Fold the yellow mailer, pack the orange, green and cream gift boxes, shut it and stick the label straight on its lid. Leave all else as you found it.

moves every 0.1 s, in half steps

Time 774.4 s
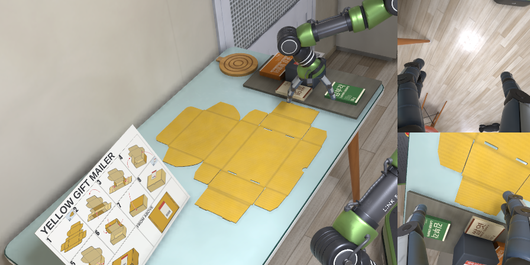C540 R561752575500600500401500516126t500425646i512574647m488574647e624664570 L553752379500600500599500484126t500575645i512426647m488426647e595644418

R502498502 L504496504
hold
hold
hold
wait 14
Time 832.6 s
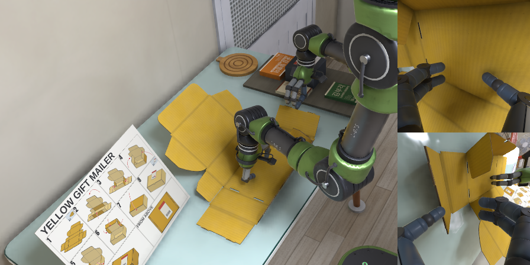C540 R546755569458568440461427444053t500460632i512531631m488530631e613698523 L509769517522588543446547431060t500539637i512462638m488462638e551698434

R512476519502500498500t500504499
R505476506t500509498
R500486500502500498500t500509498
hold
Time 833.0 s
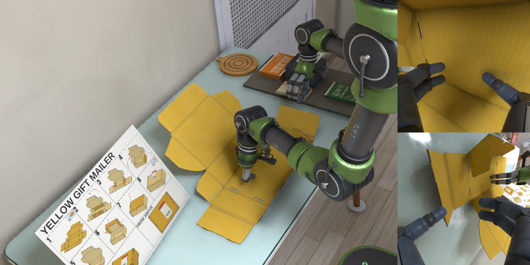C540 R547751572459569441461428443048t500466631i512531631m488530631e613698524 L509769517522588543446547431060t500539637i512462638m488462638e551698434

hold
hold
R481490466508502497500t500499500i500502500m500502500 L505478489526510496500
R461480433514502495500t500497503i500504503m500504503 L498432480546520496500t500522503i500499502m500499502
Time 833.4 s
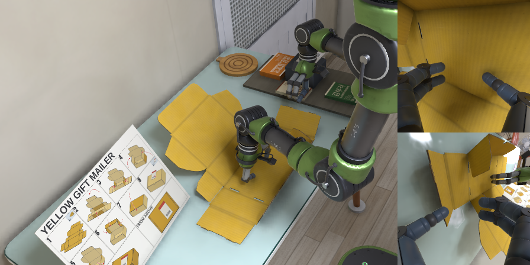C540 R547751571459570442460429443046t500468630i512531631m488530631e613698523 L509769517523587544445549432062t500541638i512462638m488462638e552699433

R449470404519502492500 L472406455556520499500t500519502
R446466395521504492500t500496504i500504504m500504504 L443404431556512501500t500503502i500498503m500498503
R448468395523504492500t500497503i500502503m500503503 L421428407547504504500t500487501
R446472399521504492500t500497504i500503504m500503504 L408452396541498504500t500485502i500498503m500498503
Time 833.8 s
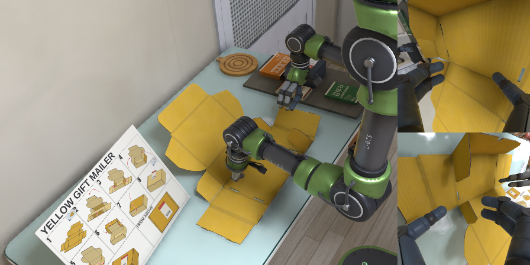C540 R537746554462579452455439435055t500463634i512536635m488535635e617700514 L501754507529570566440567456079t500555641i512460641m488460641e559701420

R446478401519502492500t500498503 L401466393537494509500t500488501
R444486401517502492500t500498503i500502503m500502503 L398474395533494511500t500495502i500498503m500498503
R444504403514502495500 L393488406531496513500
R443522405508502497500 L386506427527500509500i500499502m500499502
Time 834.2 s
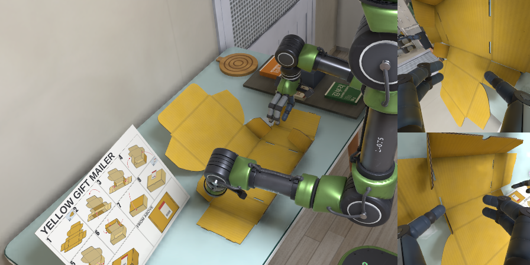C540 R528744537465586462451449429061t500461637i512538639m488538638e617700511 L484748490524556579437571469070t500544643i512457644m488457644e561701417

R445540413 L390538468522508500500t500500501
R446548421500500500500 L398564510517518490500
R453552434 L426572543512524483500
R465550447 L455562559510526479500
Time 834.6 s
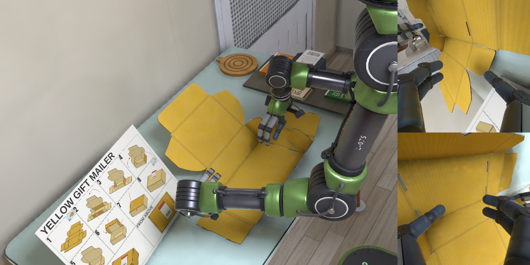C540 R518751523466587464451451429061t500461638i512538639m488539639e613700510 L466757489533544583438577483070t500544644i512457645m488457645e540698423

R474548456 L482552564508524477500
R481556466 L495538555504520480500
R488578475 L501522534
R495586486
